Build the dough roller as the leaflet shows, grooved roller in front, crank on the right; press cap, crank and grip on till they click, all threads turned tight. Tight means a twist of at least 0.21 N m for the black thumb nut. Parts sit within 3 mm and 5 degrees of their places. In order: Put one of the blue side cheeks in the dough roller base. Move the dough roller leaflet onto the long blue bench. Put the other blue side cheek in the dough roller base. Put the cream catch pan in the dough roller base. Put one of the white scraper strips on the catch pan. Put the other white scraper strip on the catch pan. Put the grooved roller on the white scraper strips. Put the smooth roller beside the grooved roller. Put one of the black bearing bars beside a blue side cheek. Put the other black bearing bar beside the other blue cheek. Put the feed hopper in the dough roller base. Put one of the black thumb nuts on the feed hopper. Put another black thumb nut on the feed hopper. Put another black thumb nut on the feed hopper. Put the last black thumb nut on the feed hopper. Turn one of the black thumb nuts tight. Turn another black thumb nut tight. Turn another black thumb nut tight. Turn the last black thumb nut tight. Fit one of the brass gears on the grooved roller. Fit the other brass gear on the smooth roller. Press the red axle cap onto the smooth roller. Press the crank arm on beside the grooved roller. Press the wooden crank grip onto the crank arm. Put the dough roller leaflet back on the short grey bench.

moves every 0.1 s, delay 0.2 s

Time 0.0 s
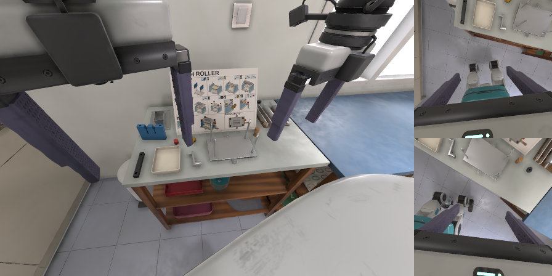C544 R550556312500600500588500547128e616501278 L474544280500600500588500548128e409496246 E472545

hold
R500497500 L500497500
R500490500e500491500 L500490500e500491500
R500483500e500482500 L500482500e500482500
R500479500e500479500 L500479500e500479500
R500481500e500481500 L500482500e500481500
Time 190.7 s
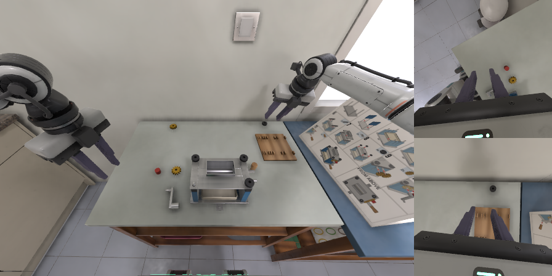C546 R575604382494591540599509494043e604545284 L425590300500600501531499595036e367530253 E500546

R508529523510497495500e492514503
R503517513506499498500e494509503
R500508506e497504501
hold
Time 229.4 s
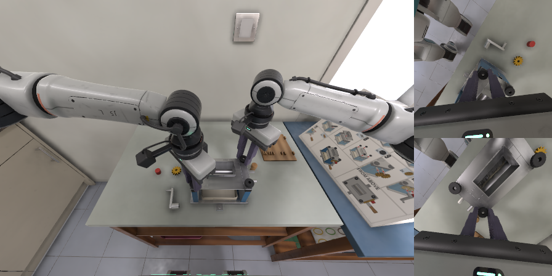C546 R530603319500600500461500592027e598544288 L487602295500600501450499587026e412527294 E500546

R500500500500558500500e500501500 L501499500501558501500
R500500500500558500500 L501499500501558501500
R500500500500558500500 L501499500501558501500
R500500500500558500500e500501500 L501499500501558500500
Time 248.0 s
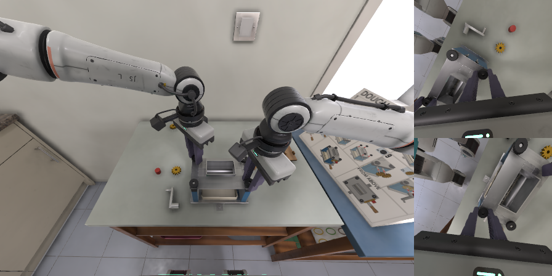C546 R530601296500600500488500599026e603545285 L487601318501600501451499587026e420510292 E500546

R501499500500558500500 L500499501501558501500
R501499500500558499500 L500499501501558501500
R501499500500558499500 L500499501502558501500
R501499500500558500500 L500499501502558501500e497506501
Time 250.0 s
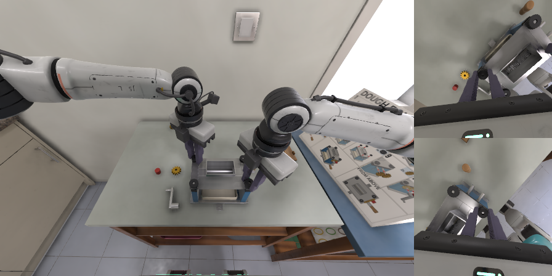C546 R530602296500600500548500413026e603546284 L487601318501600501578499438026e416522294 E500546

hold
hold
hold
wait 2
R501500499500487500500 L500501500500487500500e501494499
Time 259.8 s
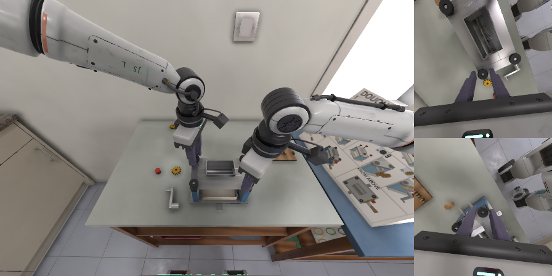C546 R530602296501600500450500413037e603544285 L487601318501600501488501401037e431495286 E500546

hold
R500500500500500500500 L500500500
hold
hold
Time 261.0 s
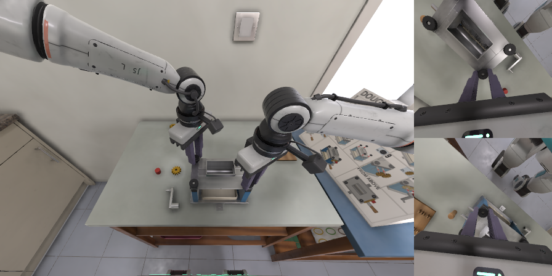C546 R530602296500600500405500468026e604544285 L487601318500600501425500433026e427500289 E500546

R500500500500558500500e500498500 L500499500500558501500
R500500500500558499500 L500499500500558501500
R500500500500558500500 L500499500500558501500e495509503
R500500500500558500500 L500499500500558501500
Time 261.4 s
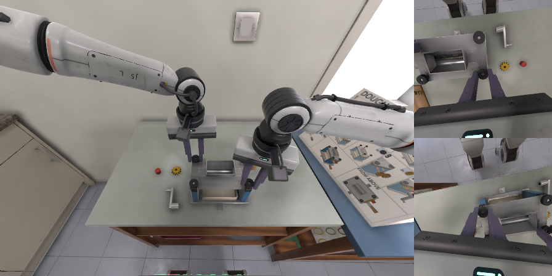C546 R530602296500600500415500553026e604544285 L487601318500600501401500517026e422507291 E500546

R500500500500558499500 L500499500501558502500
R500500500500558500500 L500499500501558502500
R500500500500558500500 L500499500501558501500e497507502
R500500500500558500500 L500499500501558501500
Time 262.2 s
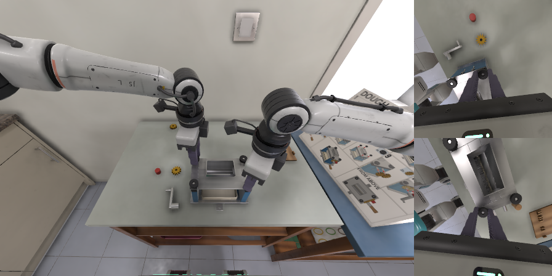C546 R530602296500600500570500571026e603545285 L487601318501600501537499593026e418516293 E500546

R500500500500558500500 L500499500501558501500
R500500500500558500500 L500499500501558501500
R500500500500558500500 L500499500501558500500
R500500500500558500500e500498500 L500499500501558500500e498504500
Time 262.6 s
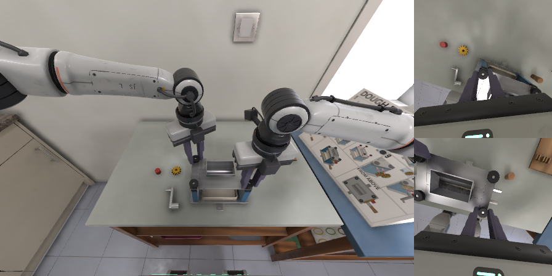C546 R530602296500600500600500490026e603546285 L487602318501600501596499529026e417519294 E500546

R500499500500558500500 L500499500501558501500
R500499500500554500500 L500499500501554501500
R500499500500534500500 L500499500500533501500
L500499500500511501500
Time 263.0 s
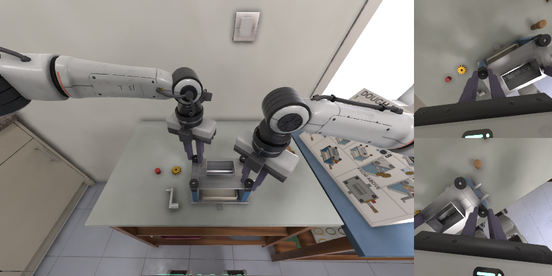C546 R530602296500600500557500418026e603546284 L487601318501600501584499446026e416522294 E500546

hold
hold
R500499500500500500511 L500499500500500500511
hold
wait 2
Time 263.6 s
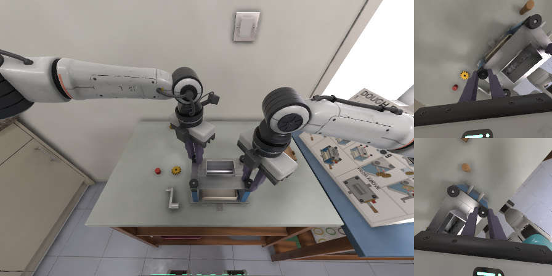C546 R530602296500600500548500412026e603546285 L487601318501600501578499438026e416522294 E500546

hold
hold
R500501500500496500500 L500500500500496500500
R500501500500475500500 L500500500500475500500
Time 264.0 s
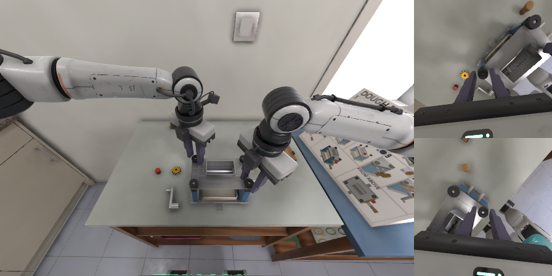C546 R530601296500600500548500412037e603546285 L487601318501600501578499438037e416522294 E500546

R500500499500453500500 L500500500500453500500e502493499
R500500500500444500500 L500500500500444499500
R500500500500442500500 L500500500500442499500
R500500500500442500500e500496501 L500500500500442499500e502492499
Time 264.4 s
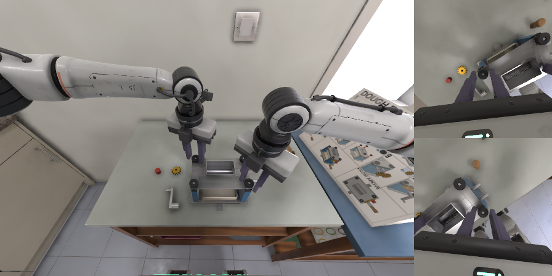C546 R530602296500600500584500445037e603546285 L487601318501600501598499482037e416520294 E500546

R500500500500442500500 L500500500500442499500
R500500500500442500500 L500500500500442499500
R500500500500442500500 L500500500499442499500e504492499
R500500500500442500500 L500500500499442499500
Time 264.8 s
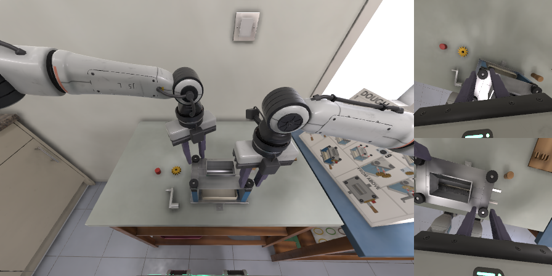C546 R530602296500600500595500531037e603545285 L487601319501600502576498565037e417517293 E500546

R500500500500442500500 L500500500500442499500
R500500500500442500500 L500500500500442499500e504488497
R500500500500442500500 L500500500500442499500
R500500500501442500500 L500500500500442499500
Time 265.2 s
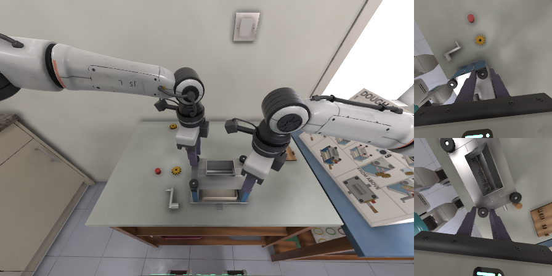C546 R530602296500600499536500593037e603545285 L487601318500600502497498600037e419513293 E500546

R500500500501442500500e500496500 L500500500500443499500
R500500500500443500500 L500500500500443500500
R500500500500443500500 L500500500500442500500
R500500500500442500500 L500500500500442499500
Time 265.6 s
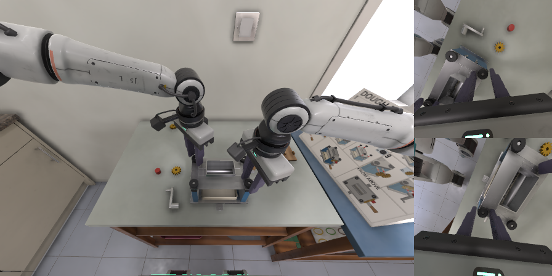C546 R530602296500600500450500586037e603544285 L487602318499600502420499560037e422509292 E500546

R500500500500442500500 L500500499500442499500e507487495
R500500500500442500500 L500500500500442499500
R500500500500442500500e501497500 L500500500500442499500
R500500500500442500500 L500500500500442499500
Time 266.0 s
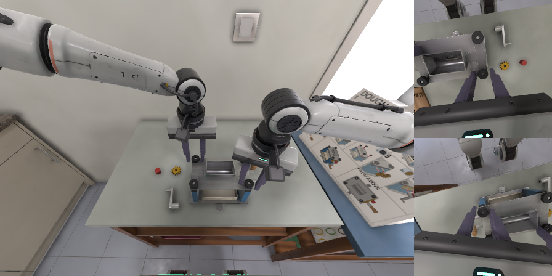C546 R530602296500600500401500515037e603544285 L487601318499600501403500476037e425503290 E500546

R500500500500442500500 L500500500500442499500
R500500500500442500500 L500500500499443499500e512485493
R500500500500446500500 L500500500499447499500
R500500500500467500500 L501499500500467500500
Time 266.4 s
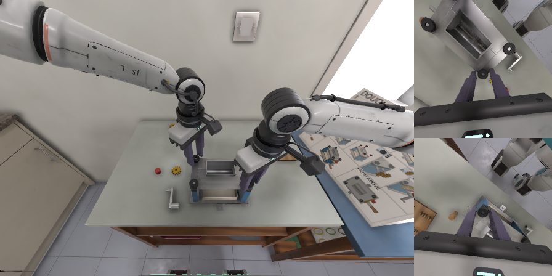C546 R530602296500600500426500433037e603544285 L487602318500600501458501409037e429497287 E500546

R500500500500489500463 L500500500500489500463
hold
L500500500500500500500
hold
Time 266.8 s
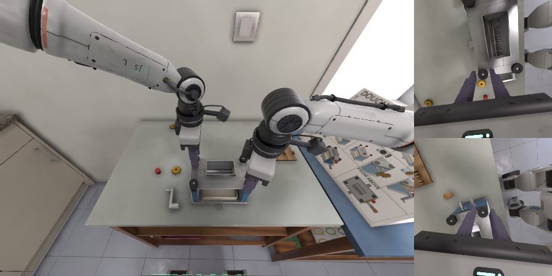C546 R530602296500600500459500409037e603544285 L487601318501600500498500400037e431495286 E500546

hold
hold
R500500500499504500500 L500500500500504500500
R500500500500525500500 L500500500500525500500
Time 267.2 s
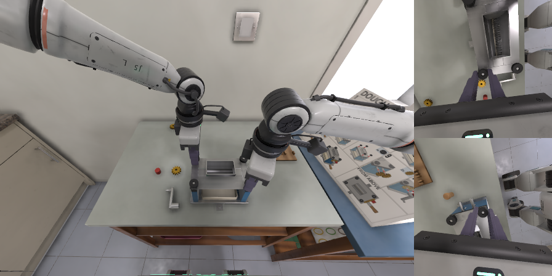C546 R530602296500600500459500409027e603544285 L487602318501600500498500400026e431495286 E500546

R500500500500547500500e501497500 L500500500500547501500
R500500500500556500500 L500500500500556501500
R500500500500557500500 L500500500500558501500
R500500500500558500500 L500500500500558501500
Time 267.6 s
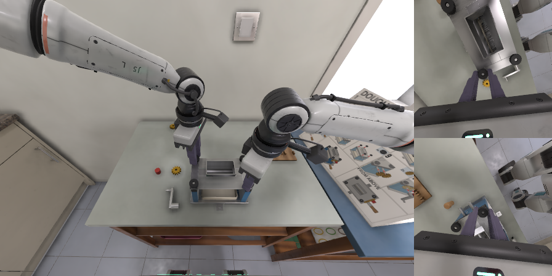C546 R530602296500600500421500439027e603543285 L487601318500600500451500413026e427499288 E500546

R500500500500558500500 L500500500500558501500
R500500500501558500500 L500499499500558501500
R500500500501558500500 L500499499500558501500e495509504
R500500500500558500500 L500499500501558501500
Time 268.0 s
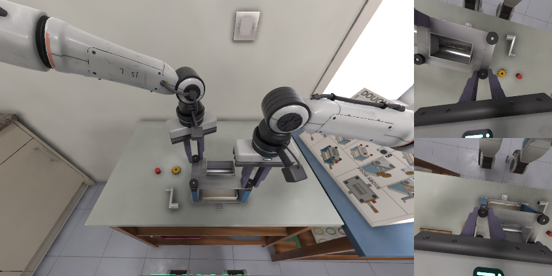C546 R530602296500600500403500522027e603544285 L487601318500600501401500483026e423506291 E500546

R500500500500558500500 L500499500501558502500
R500500500500558500500e500499500 L499499500501558502500
R500500500500558500500 L499499500501558501500
R500500500500558500500 L499499500501558501500e497507502
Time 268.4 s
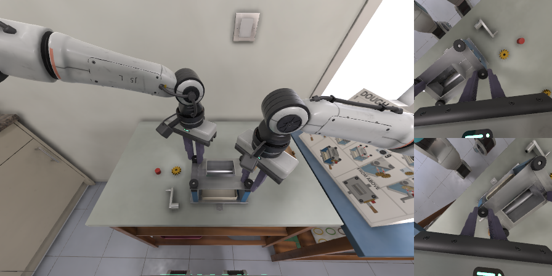C546 R530602296500600500456500590027e603545285 L487602318500600501425499566026e420511292 E500546

R500500500500558500500 L499499500501558501500
R500500500500558499500 L499499500501558501500
R500500500500558499500 L499499500501558501500
R500500500500558500500 L499499500502558501500e498506501
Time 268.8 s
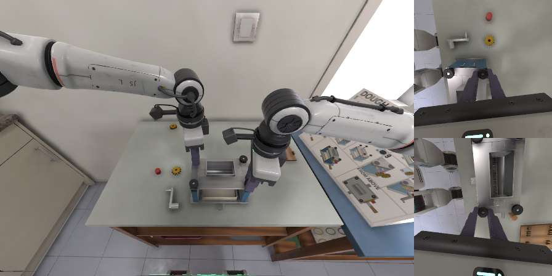C546 R530602296500600500543500590027e603545285 L487602318501600501505499600026e418515293 E500546

R500500500500558500500e500498500 L500499500502557501500
R500500500500558500500 L500499500501558501500
R500500500500558499500 L500499501500558501500
R500500500500558499500 L500499500500558501500e499505501
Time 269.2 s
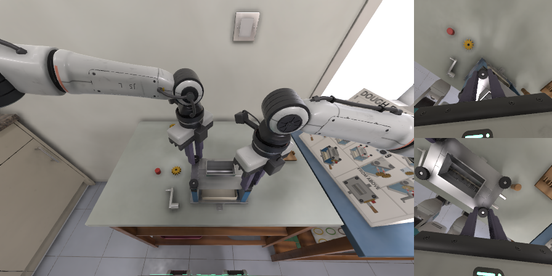C546 R530602296500600500597500524027e603545285 L487602318501600502580498559026e417518294 E500546

R500499500500558500500 L500499500501558501500
R500499500500558500500 L500499500501558501500
R500499500500554499500 L500499500500554501500
R500499500500534499500 L500499500500533501500
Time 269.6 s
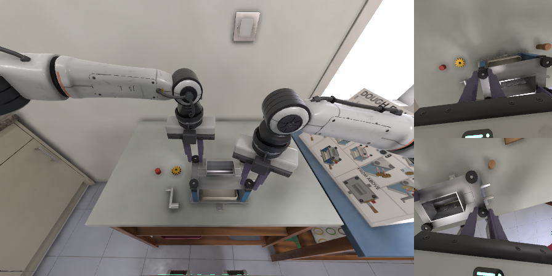C546 R530602296500600500579500439027e603546284 L487602318502600501597499474026e416522294 E500546

L500499500501511501500
hold
R500499500500500500500
hold
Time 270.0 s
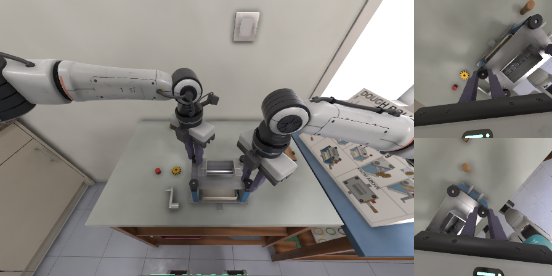C546 R530602296500600500548500412027e603547284 L487602318501600500579499438026e416523294 E500546

R500499500500500500510 L500499500501500500511
hold
hold
hold
hold
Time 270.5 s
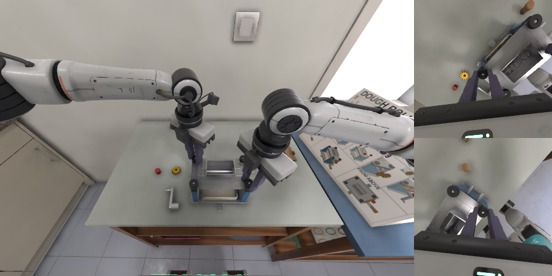C546 R530602296500600500548500412037e603547284 L487602318502600501579499438032e416523294 E500546

hold
R500501500500496500500 L500500500500496500500e502497500
R500500500500475500500 L500500500499475500500e501494499
R500500500500453500500 L500500500499454500500
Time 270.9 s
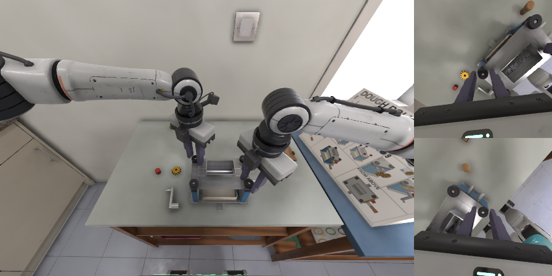C546 R530602296500600500550500414037e603547284 L487602318501600501580500440037e416522294 E500546

R500500500500444500500e501495500 L500500500500444499500
R500500500500443500500 L500500500500442499500
R500500500500442499500 L500500500500442499500
R500501500500442499500 L500500501500442499500e504492499
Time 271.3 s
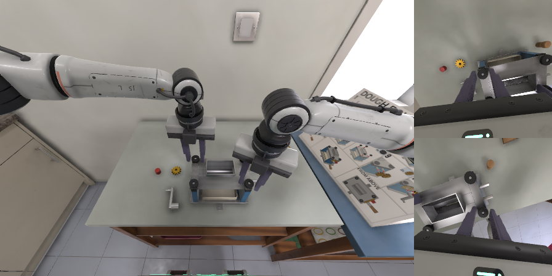C546 R530602296500600500597500475037e603546285 L487602318501600502599499515037e416520294 E500546

R500500500500442500500 L500500500500442499500
R500500500500442500500 L500500500500442499500
R500500500500442500500 L500500500499442499500e504490498
R500500500500442500500 L500501500499442499500
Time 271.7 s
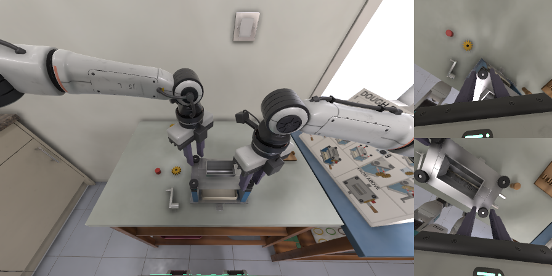C546 R530602296500600500580500560037e603545285 L487602318500600503550497586037e418516293 E500546

R501500500500442500500 L500500500500442499500
R500500500500442500500e500497500 L500500500500442499500
R500500500500442500500 L499500500500442499500
R500500500500442500500 L500500500500442499500
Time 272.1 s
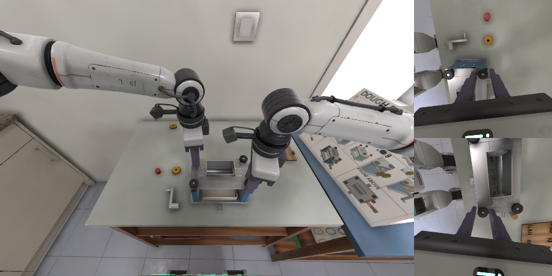C546 R530602296500600500503500600037e603545285 L487602318500600502464498593037e420512293 E500546

R500500500500442500500 L500500500500443500500e507489497
R500500500500442500500 L500499500500443500500
R500500500500442500500e501497500 L500500500500442499500
R500500500500442500500 L500500500500442499500
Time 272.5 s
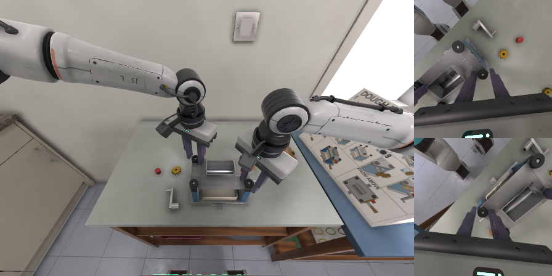C546 R530602296500600500424500565037e603545285 L487602318499600502405499531037e422508291 E500546

R500500500500442500500 L500500500500442499500e508486495
R500500500500442500500 L500500500500442499500
R500500500500442500500 L500500500500442499500
R499500500500442501500e502498499 L500500500499442499500
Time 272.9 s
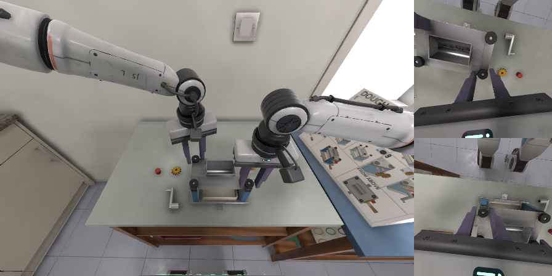C546 R530602296501600500402500482037e603544285 L487602318500600501416500445037e425502289 E500546

R499500500500442501500 L500500499499442499500
R500500500500447500500 L501500500500446500500
R501500499500467500500 L500500500500467500500
R501500500500489500463 L500500500500489500463
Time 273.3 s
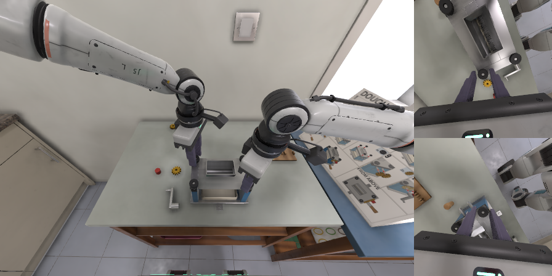C546 R530602296500600500450500413037e603544285 L487602318500600500488500401037e430497287 E500546

hold
hold
R500500500500500500500
hold
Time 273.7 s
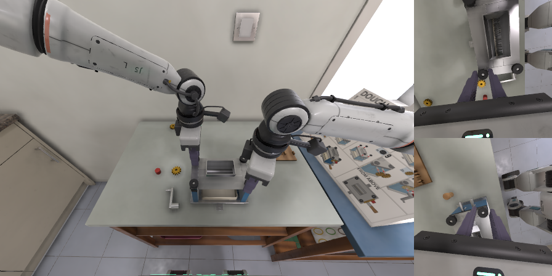C546 R530602296500600500459500409026e604544285 L487602318500600500498500400027e430496287 E500546

hold
R500500500500504500500 L500500500500504500500
R500500500500524500500 L500500500500524500500
R500500500500544500500 L500500500500545500500
R500500500500553500500e500498500 L500500500500553501500
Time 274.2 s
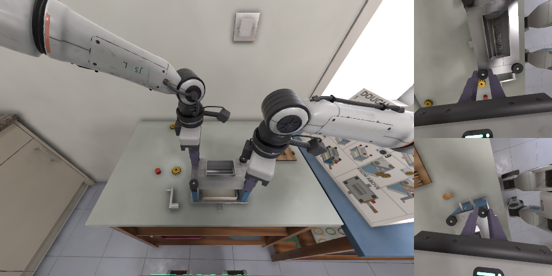C546 R530602296500600500452500412026e604544285 L487602318500600500490500400027e429497287 E500546

R500500500500555500500 L500500500500554501500
R500500500500555500500 L500500500500554501500
R500500500500554500500 L500500500500555501500
R500500500500554500500 L500499500500555501500e494509503
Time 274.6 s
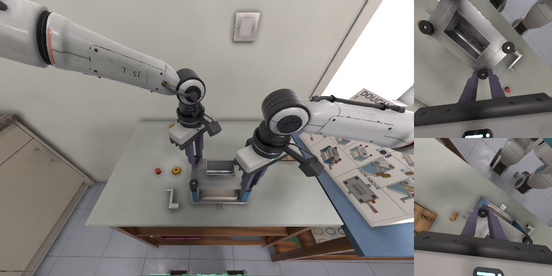C546 R530602296500600500404500474026e604544285 L487602318500600501422500438027e425503290 E500546

R500500500500555500500 L500499500500555501500
R500500500500555500500e498497501 L500499500500555501500
R500500500500555500500 L500499500501554501500
R500500500500555500500 L500499500501554501500
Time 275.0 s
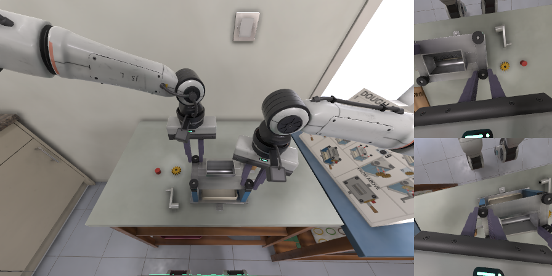C546 R530602296500600500416500554026e604544284 L487602318500600501402500518027e422508291 E500546

R500500500500555500500 L500499500501555502500e498506502
R500500500500555500500 L500499500501555502500
R500500500500555500500 L500499500501555502500
R500500500500555500500 L500499500501555501500
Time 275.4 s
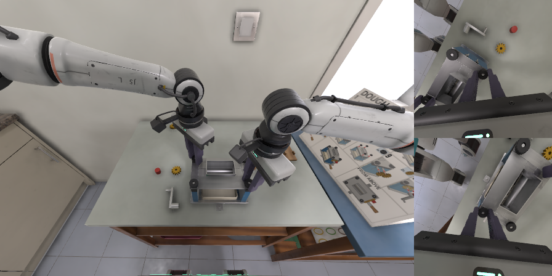C546 R530602296500600500485500599026e604545284 L487602318500600502448499585027e419512292 E500546

R500500500500555500500 L500499500501555501500e498505501
R500499500500555500500 L500499500501555501500
R500499500500555500500e498497501 L500499500501555501500
R500499500500554500500 L500499500501555501500
